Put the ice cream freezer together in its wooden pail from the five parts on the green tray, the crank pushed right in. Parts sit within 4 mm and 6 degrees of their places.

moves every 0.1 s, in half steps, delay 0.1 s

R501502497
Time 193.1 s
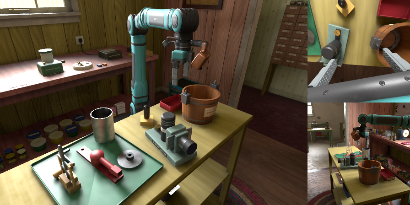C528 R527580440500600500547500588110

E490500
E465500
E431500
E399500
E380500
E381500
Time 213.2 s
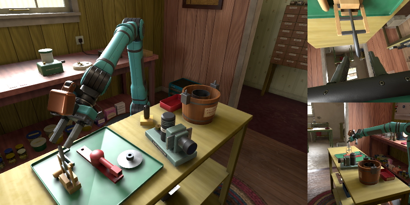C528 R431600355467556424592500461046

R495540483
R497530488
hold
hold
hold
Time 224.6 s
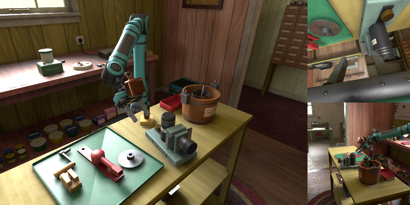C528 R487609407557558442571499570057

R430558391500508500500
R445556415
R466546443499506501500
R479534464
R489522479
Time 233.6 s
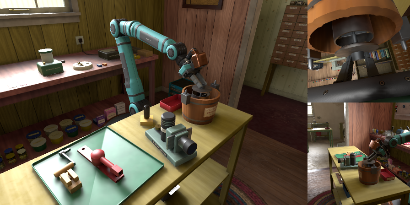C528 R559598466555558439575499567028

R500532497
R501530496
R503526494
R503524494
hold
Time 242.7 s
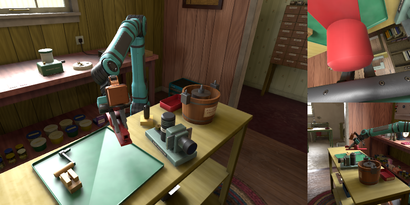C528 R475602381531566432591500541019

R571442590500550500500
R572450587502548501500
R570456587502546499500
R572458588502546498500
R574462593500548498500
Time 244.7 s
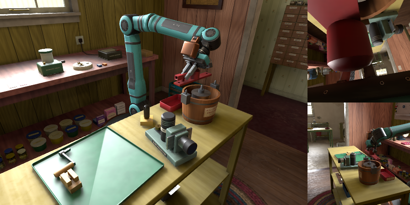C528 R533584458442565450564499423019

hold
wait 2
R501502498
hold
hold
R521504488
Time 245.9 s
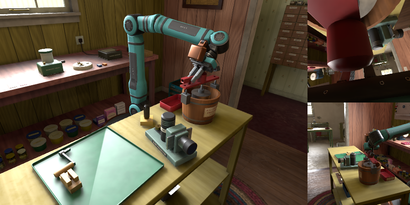C528 R541588457440566455560500420019

R509532494
R505536496
R502536497
R501532498
R501522498
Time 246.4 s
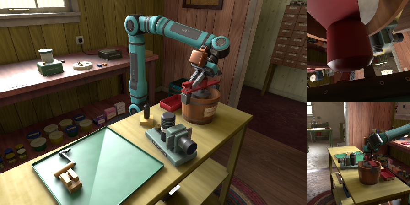C528 R542593457440566455560500420019

hold
hold
hold
R500506497500500500518
hold
hold
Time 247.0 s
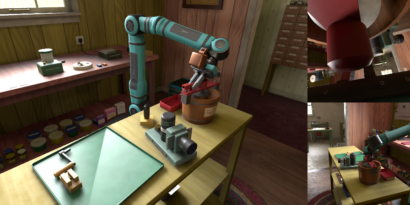C528 R542595457440566455560500420019

hold
R502504497
hold
hold
hold
R508478503
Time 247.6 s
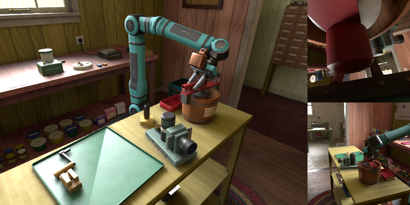C528 R542596457440566455560500420037

R511452506500498500500
R491428496500488500500
R462420477500476500500
R421438454499464502500
R393460438499456502500
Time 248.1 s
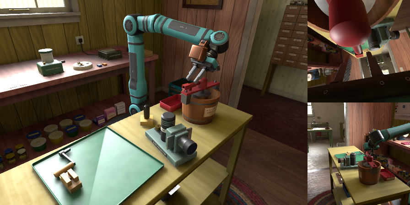C528 R541586456443566451565500424037

R376482425497452503500
R369498421497450503500
R367506420497450503500
R366512421496450501496
R371514425496452501500
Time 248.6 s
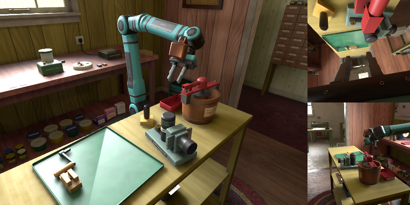C528 R518582443460565436585500447037

R377518428494452501500
R383518431495454503500
R387520433496456502500
R388522436496458501500
R392522436496460501500
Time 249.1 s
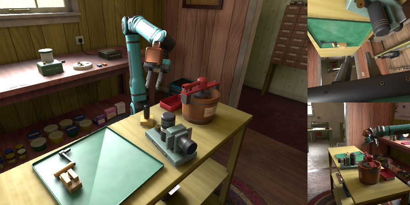C528 R495585430480564426597500475033

R393522438494462501500
R398524441496462501500
R400522444496464500500
R404522445496466500500
R405522446494466500500
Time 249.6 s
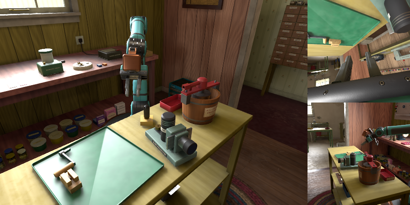C528 R476590419500563422600500500033

R405526444496466500500
R401526443496464500500
R394530438496460500500
R385536435494456499500
R377540432494452499500
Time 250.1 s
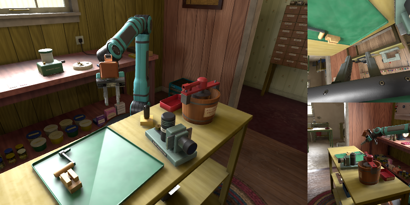C528 R457594409518561423597499523033

R376546431494450498500
R374548430494450498500
R375554431496450498500
R376560435496450498500
R381568439497450498500
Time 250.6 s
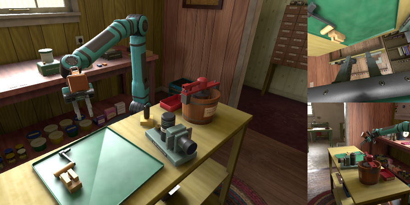C528 R434603397543559431585500553033

R387578442497452498500
R400586449497454498500
R425584461498462499500
R449574475499470499500
R474554486499480499500
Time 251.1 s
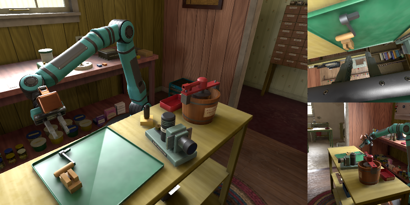C528 R415617388562557446566500575033

R486536493500488500500
hold
R499512496
hold
hold
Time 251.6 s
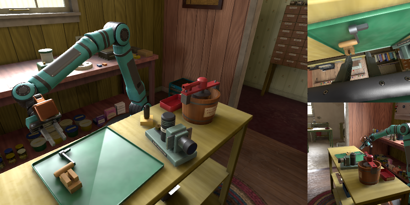C528 R412622387565557450561500580033

R500504497
hold
R502508496
R508524491
R516542488
R522562483
R525572481
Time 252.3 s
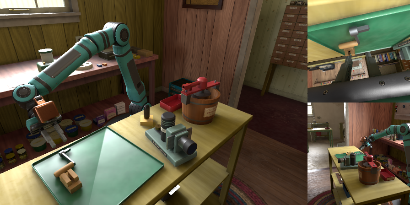C528 R413624386565557450561500580033

R523568480
R519556483
R514540489
R510526493
hold
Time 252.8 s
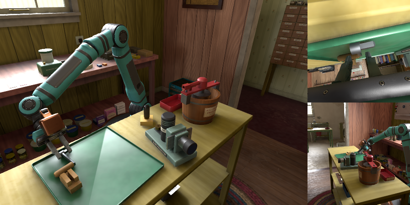C528 R417635383565557450561500580033

hold
hold
R500504497500500500468
hold
hold
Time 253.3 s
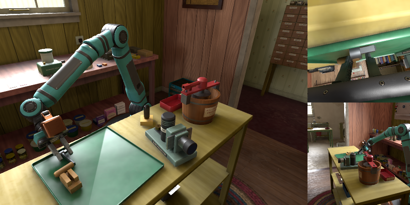C528 R417637383565557450561500580022

hold
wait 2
R508480501502500503500
R520458507506502508500
R551438521515504519500
R581432537522506529500
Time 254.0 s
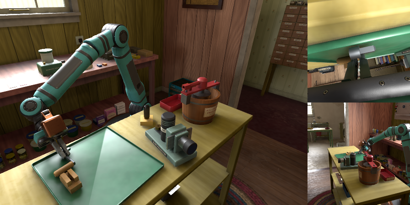C528 R418635383565558451561500580007

R605436548528508536500
R620442556532510541500
R626446561535510541500
R629450562536510540500
R628450565535510541500
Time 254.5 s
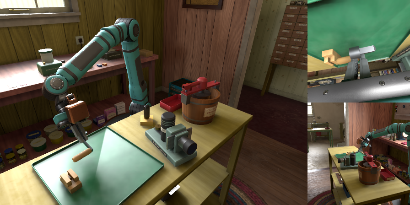C528 R436623392548578460565500576007

R630452564535510541500
R631452566536510540500
R632454567536510540500
R631456569538510538500
R630458569539510538500
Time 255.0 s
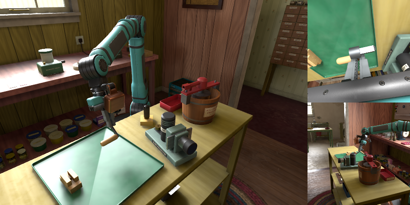C528 R461614404522595478569500572007

R633458569539512537500
R633460570540512536500
R636462572542510537500
R636464574542510537500
R637468575543510536500
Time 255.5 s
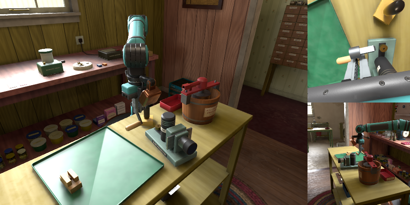C528 R486606418497600502574501567007

R638472576543510536500
R638480576542510534500
R633490575541510532500
R612500566537508528500
R587510551529508521500
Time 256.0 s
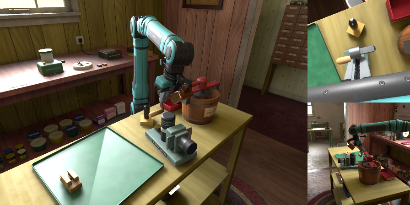C528 R511600433476593528578502562007

R558514536523506513500
R536514522515504507500
hold
hold
hold
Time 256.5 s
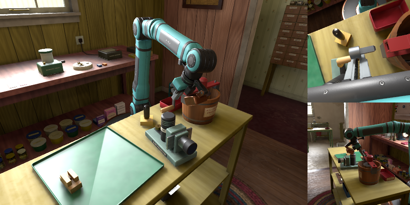C528 R523602440468585542580501560007

R502504497502500501500
hold
hold
R514502505
R525504514502498501500
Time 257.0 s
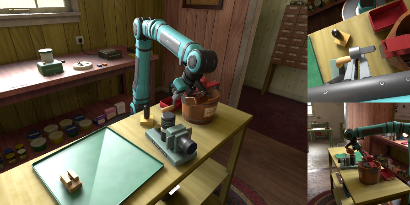C528 R523602440468585542580501560007

R534504521
R536504522
R532502521
R528502519499500502500
R528502519498502503500
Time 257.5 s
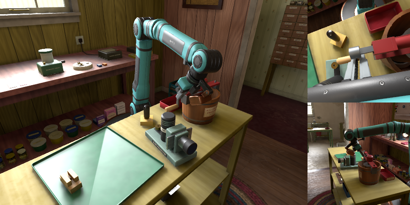C528 R527602444467584543580501560007

R528502519
R522502514498502503500
hold
hold
hold
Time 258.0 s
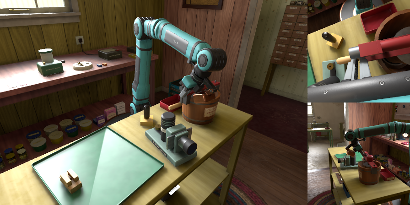C528 R532602447466584542580502560007

hold
hold
R498504496
R495504494
hold
hold
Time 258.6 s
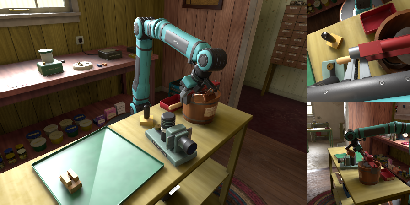C528 R532602447466584542580502560007

hold
hold
hold
R498504496499500502510
R498504496499500502504
hold
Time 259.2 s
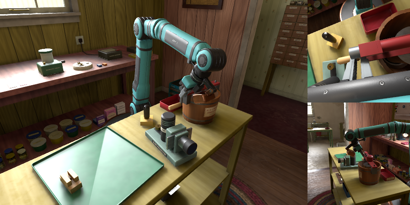C528 R532602447466584542580502560011

hold
R504498495498500499500
R507492490497500498500
R513484482494500495500
R519474474490498493500
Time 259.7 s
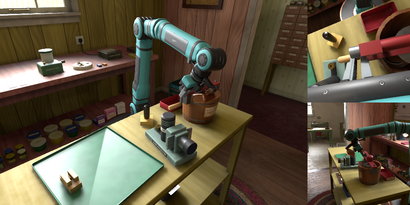C528 R532601446466585541580503560011

R521462466486498489500
R518448459478498483500
R510438457471500478500
R499434459465500473500
R491438466466498475540
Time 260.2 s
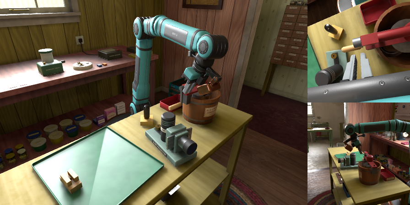C528 R535593440474592530580503560011

R489450472471498478540
R490464480479498484540
R494478485486500489533
R497488490
R498494493495500496500
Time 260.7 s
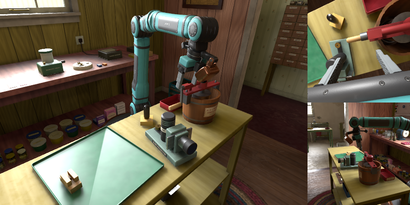C528 R533584436485598514580503560080

hold
R501502496
hold
hold
hold
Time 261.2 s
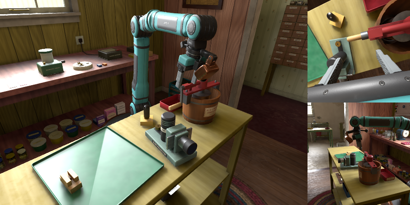C528 R533583436487598513580503560080

hold
hold
hold
hold
hold
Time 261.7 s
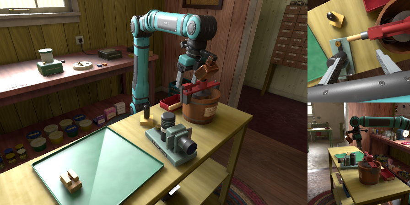C528 R533583436486598513580503560080

done
